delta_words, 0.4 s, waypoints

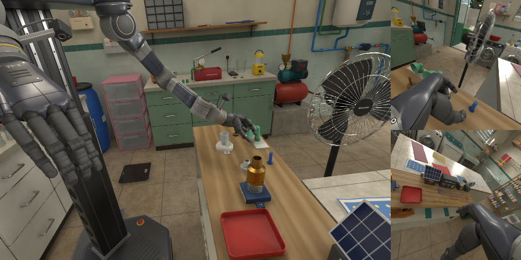R -200 153 255, 0 100 0, 83 0 -56, 96, tips 15 -12 123, 21 106 124, 4 106 125, -13 107 122, -28 104 102. L 202 395 724, 58 68 -45, -61 0 -79, 30, tips 15 -14 125, 15 -74 126, 6 -43 74, -10 -40 67, -22 -39 60. Base. Camera 501, -3 44 90, 100 7 0

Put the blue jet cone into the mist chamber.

R right 0 L right 33 down 26 near 30 ccw 3 close 10t500495499i500502500m500500501r500500500l501500500
